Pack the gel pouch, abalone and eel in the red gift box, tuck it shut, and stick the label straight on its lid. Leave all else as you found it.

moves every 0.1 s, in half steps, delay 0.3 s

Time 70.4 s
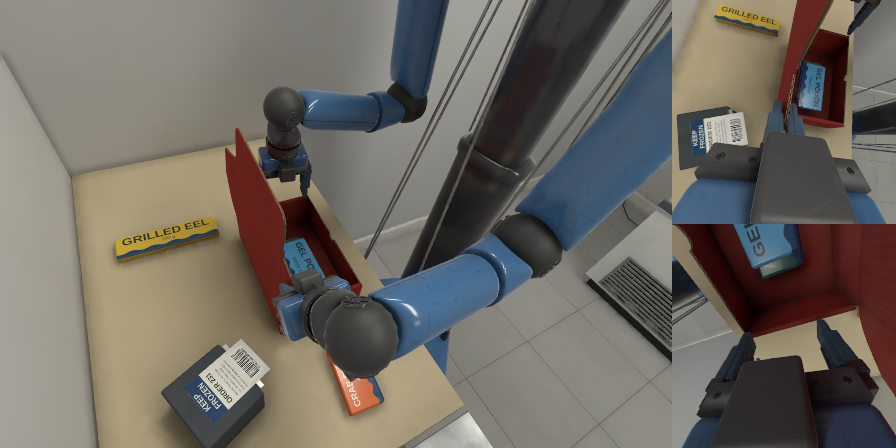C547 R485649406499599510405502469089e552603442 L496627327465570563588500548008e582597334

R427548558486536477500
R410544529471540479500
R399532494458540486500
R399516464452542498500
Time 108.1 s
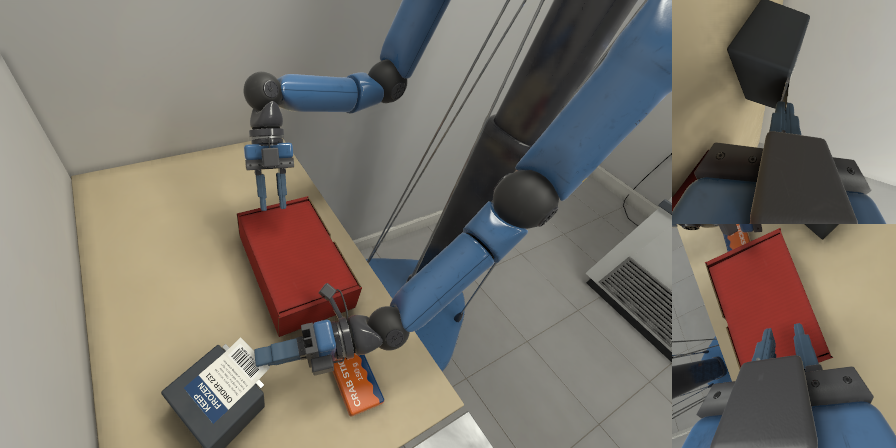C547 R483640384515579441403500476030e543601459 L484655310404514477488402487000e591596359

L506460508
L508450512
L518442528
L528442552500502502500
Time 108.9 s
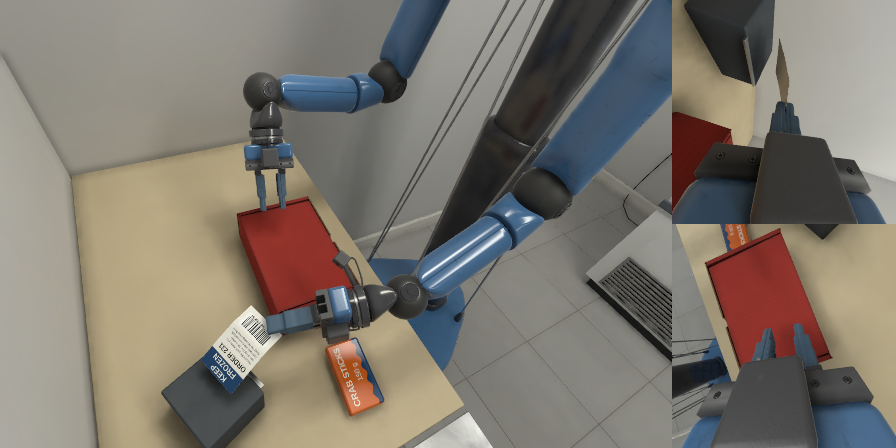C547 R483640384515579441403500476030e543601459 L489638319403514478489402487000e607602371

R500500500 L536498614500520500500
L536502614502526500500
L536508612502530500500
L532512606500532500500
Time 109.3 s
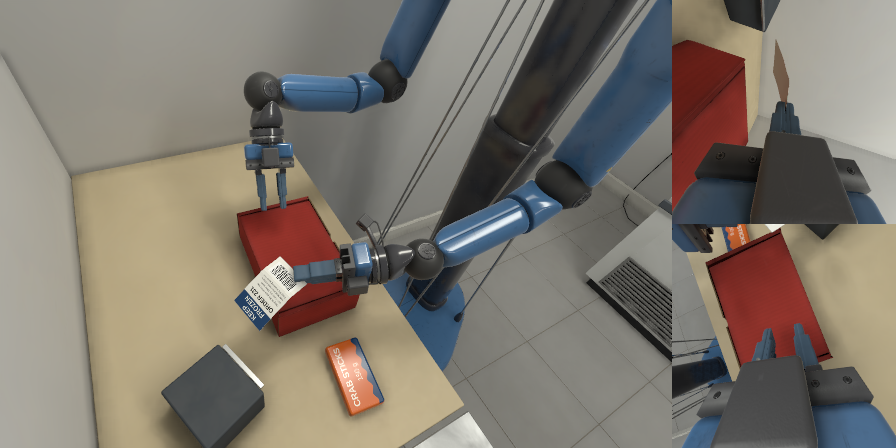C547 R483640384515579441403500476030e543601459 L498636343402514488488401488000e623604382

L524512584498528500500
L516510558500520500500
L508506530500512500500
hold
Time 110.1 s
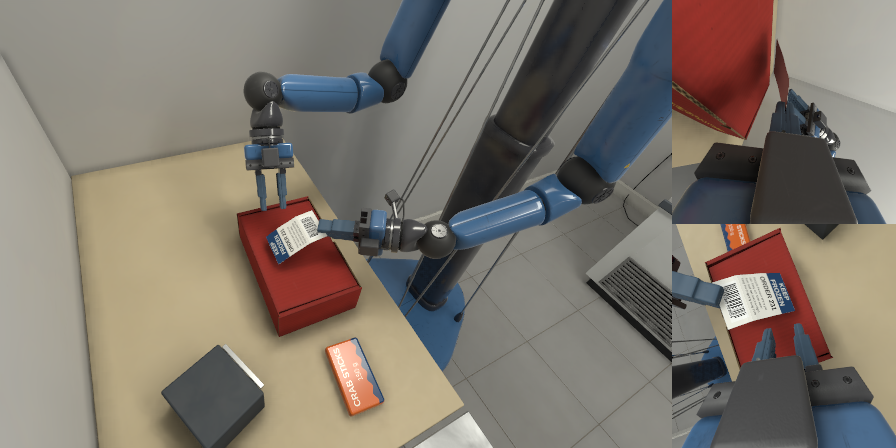C547 R483640384515579441403500476030e543601459 L507639372402514516484402492000e636603386

hold
R502498500
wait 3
L500516500
R502502498 L500532500502500498500
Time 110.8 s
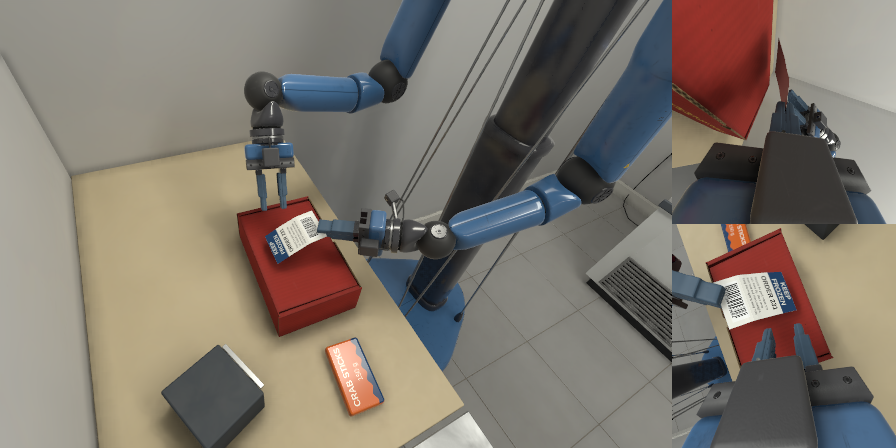C547 R483640384515579441403500476030e543601459 L507639372402514516484402492000e636603386

R510506484 L502540502506500488500
R520512462 L506542502510502478500
R532522436 L506536504514502472500
R542530420 L504526502516500470514
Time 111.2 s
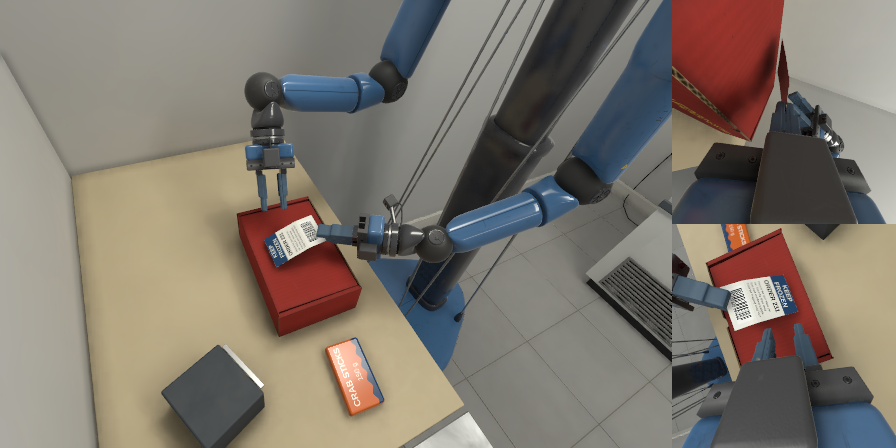C547 R484640383515579441403500476030e543601459 L507644372403516516483402491000e635603385

R536540432 L502512500510500478500
R522548456 L502500498
R510542480498502500500
R504530496 L504494500
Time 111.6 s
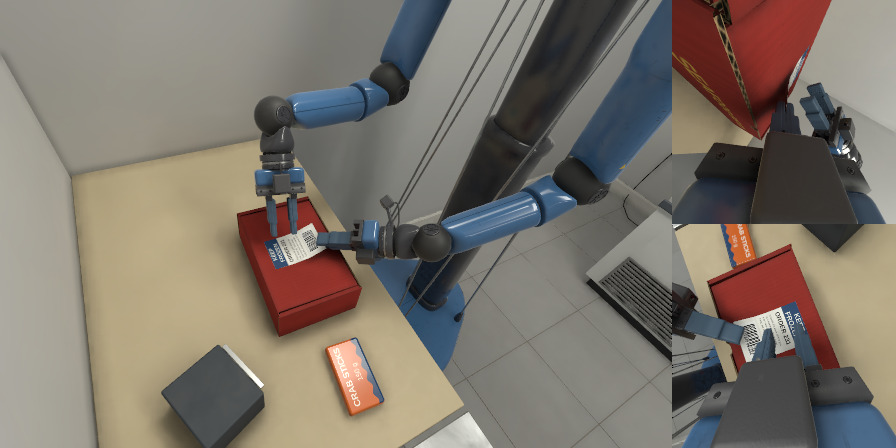C547 R491646369515579441403500476030e543600456 L508650373408533519464409482003e634603385

L514490498
L528488494
R504504504 L536484488500498500500
R508490506 L542480482500496500500
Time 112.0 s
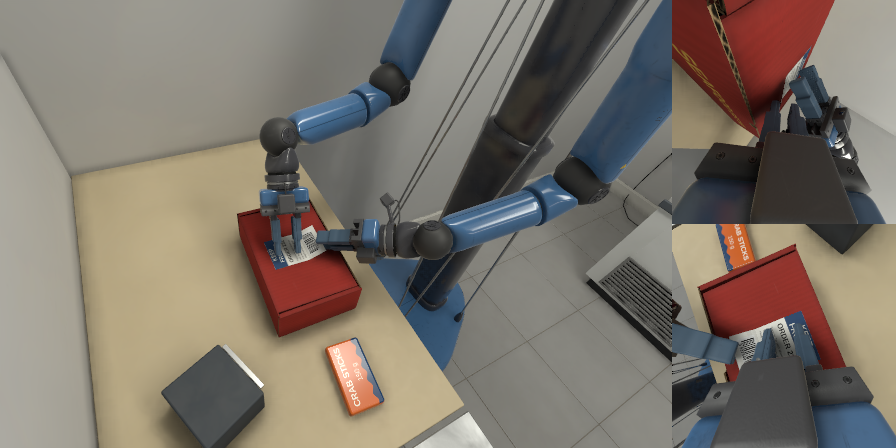C547 R492652365514578439403499477030e543600453 L509649373408535519462409482014e634603385

R522482512 L552466466500488500500
R534482520 L562450454500480500536
R538500522 L566442446500474502500
R532514516 L562444442500472502500
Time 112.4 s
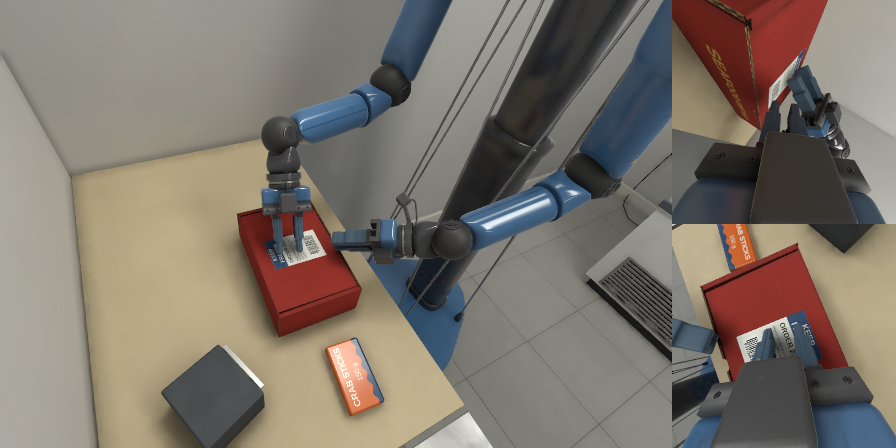C547 R495651366514579440403500477030e545601455 L519644367408535515462410480014e643601391

R518522508 L546456450500478500500
R504522502 L526470464500484500500
R498516500 L510486480
R500510500
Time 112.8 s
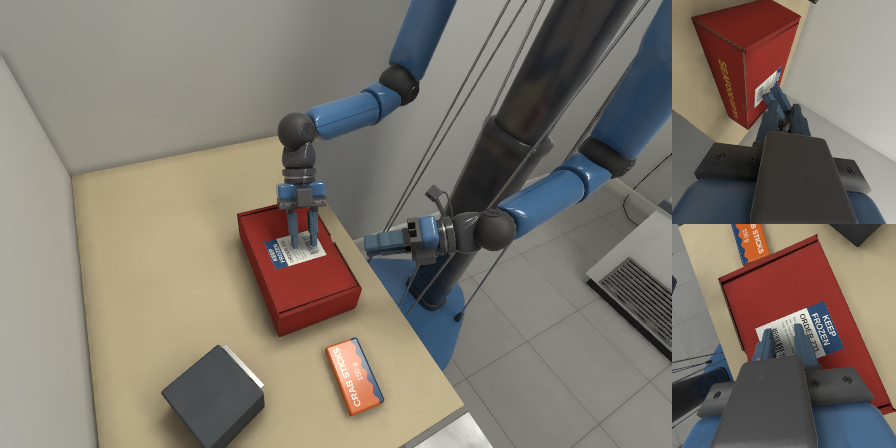C547 R501652369514579440403500477030e550602459 L531634357406535500467409474027e651597400

R500496500 L498502498
R498476502
R496446516
R494426536500500500521
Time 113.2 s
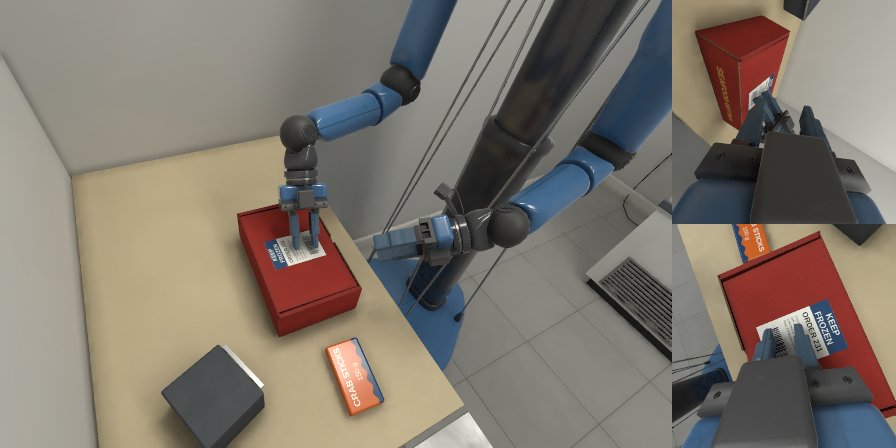C547 R501653369514579440403499477030e551602460 L534631354406534495468409472050e652596404

R492424560
R488432578
R488440582
R488446574
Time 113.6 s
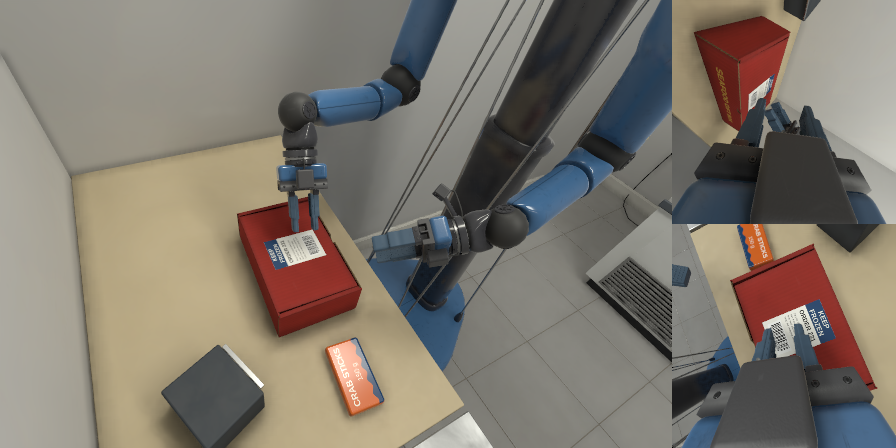C547 R500641375514579440403500477030e552603461 L534631354406535495468409472050e652596403

R490460556
R492472536
R496486518
hold
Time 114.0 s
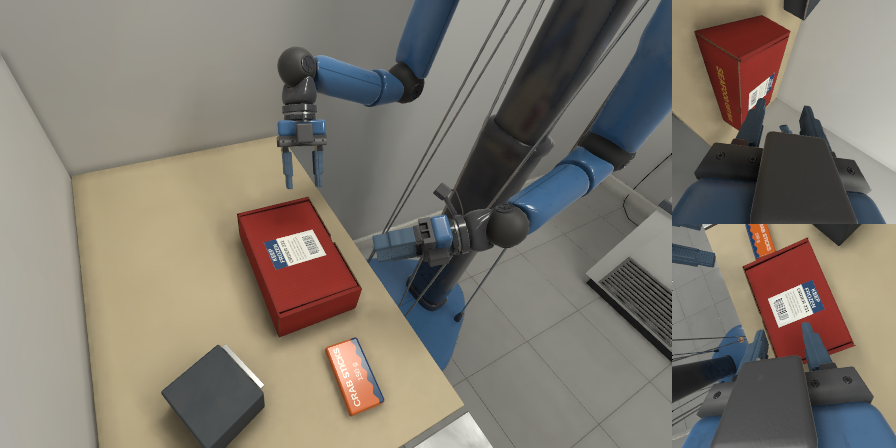C547 R498628392514579440403499477051e555604466 L534631354406534495468409472050e652596403

hold
hold
hold
hold
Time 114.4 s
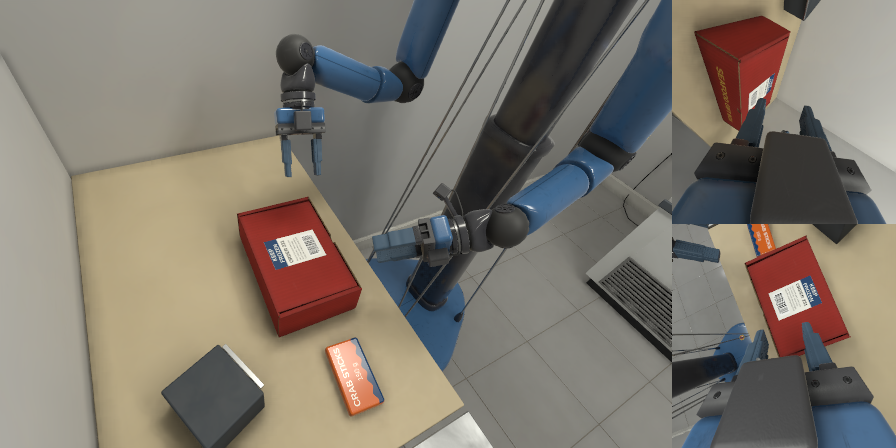C547 R497625395514579440403500477051e555604467 L534631354406535495468409472050e652596403

hold
hold
hold
hold
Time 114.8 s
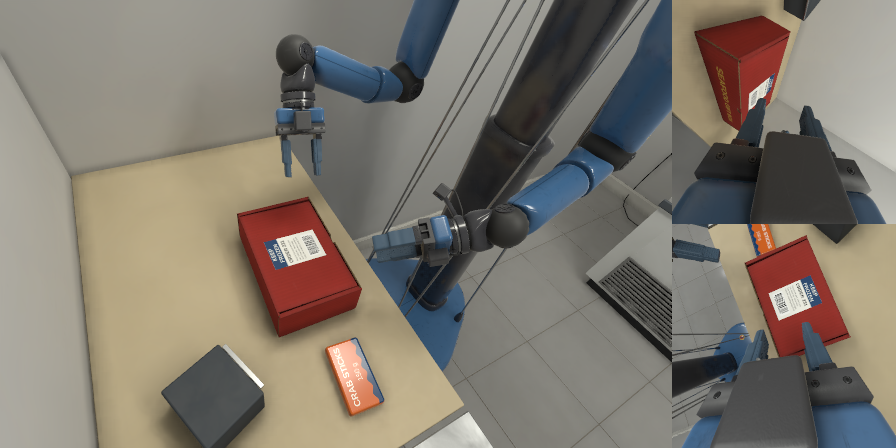C547 R497625395514579440403500477051e555604467 L534631354406535495468409472050e652596403

hold
hold
hold
hold
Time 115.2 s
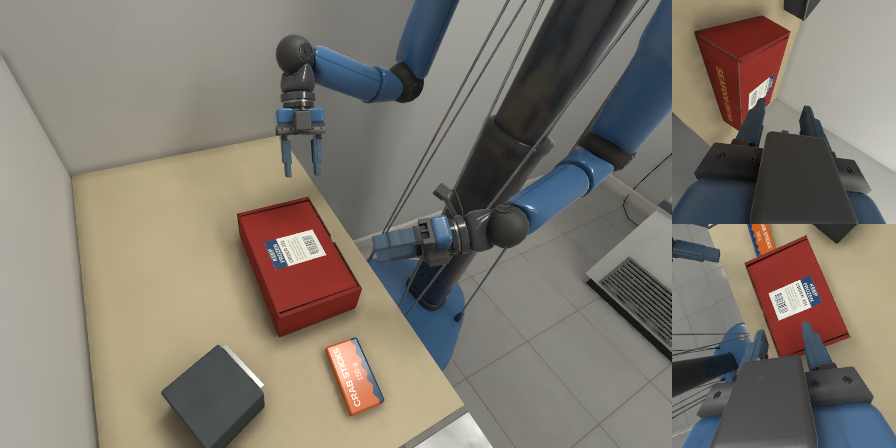C547 R497625395514579440403500477051e555604467 L534631354406535495468409472050e652596403

done
